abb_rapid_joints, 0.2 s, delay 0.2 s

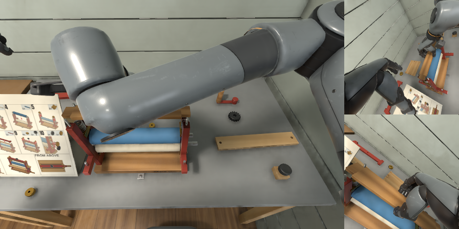R joints 98 31 -74 126 67 -98 112, 409 121 282, -2 -1 -100, 100 2 -2, 36, tips 15 17 123, 26 69 124, 6 70 124, -15 70 121. L joints 4 78 53 127 113 -104 8, 371 349 444, 1 -1 -100, -82 57 -1, 96, tips 17 13 122, 29 -106 123, 6 -107 125, -18 -107 121. Torso joints 610. Base. Head 0 50. Camera 127 0 600, 64 0 -77, 0 -100 0
T_ROB_R: MoveAbsJ [98.2,31.4,-73.9,125.6,67.3,-98.3,111.7], vmax, fine, tool0;
T_ROB_R: g_MoveTo 35.9;
T_ROB_R: Set_thumb [15.4,17.1,123.3];
T_ROB_R: Set_index [25.6,69.4,124.4];
T_ROB_R: Set_middle [5.6,69.6,124.1];
T_ROB_R: Set_ring [-14.6,69.6,121.1];
T_ROB_L: MoveAbsJ [4.0,77.9,52.9,127.1,113.3,-104.2,8.5], vmax, fine, tool0;
T_ROB_L: g_MoveTo 96.0;
T_ROB_L: Set_thumb [16.9,12.7,121.9];
T_ROB_L: Set_index [29.1,-106.0,123.5];
T_ROB_L: Set_middle [5.6,-106.9,124.6];
T_ROB_L: Set_ring [-18.0,-107.0,121.0];
Set_torso [610.0];
Set_base [0.0,0.0,0.0];
Set_head [-0.1,50.5];

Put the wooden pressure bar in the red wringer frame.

T_ROB_R: MoveAbsJ [97.6,31.3,-75.9,127.2,64.7,-98.4,113.2], vmax, fine, tool0;
T_ROB_R: g_MoveTo 20.9;
T_ROB_R: Set_thumb [18.6,50.1,113.9];
T_ROB_R: Set_index [23.6,51.8,119.2];
T_ROB_R: Set_middle [5.6,59.6,120.4];
T_ROB_R: Set_ring [-14.7,65.5,120.2];
